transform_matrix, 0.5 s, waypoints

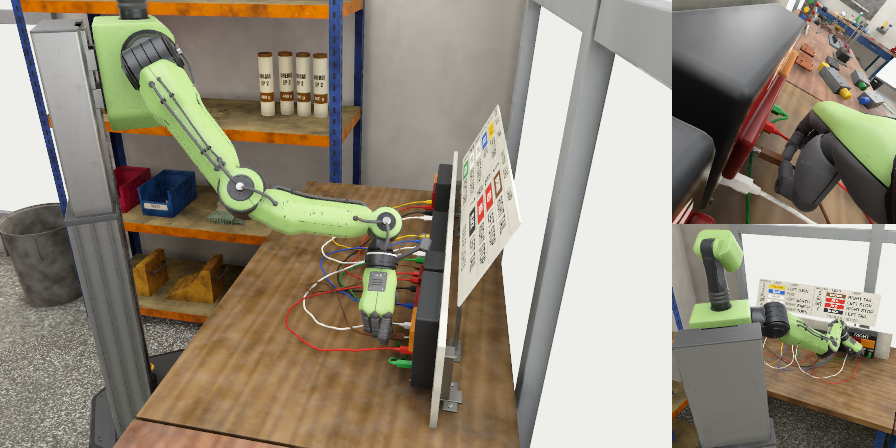R 409 -633 35, 7 -7 -100, -60 -80 1, 0, tips 16 40 106, 19 54 108, 7 45 63, -10 43 56. Base. Camera 20 -1395 697, 32 84 -44, 94 -35 0
matrix: 0.799 -0.597 0.071 0.409 -0.594 -0.802 -0.067 -0.633 0.097 0.011 -0.995 0.035; gripper: 0.000; thumb: 0.016 0.040 0.106; index: 0.019 0.054 0.108; middle: 0.007 0.045 0.063; ring: -0.010 0.043 0.056
base: 0.000 0.000 0.000

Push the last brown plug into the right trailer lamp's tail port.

matrix: 0.801 -0.597 0.052 0.397 -0.592 -0.801 -0.087 -0.625 0.094 0.039 -0.995 0.035; thumb: 0.018 0.046 0.103; index: 0.020 0.048 0.105
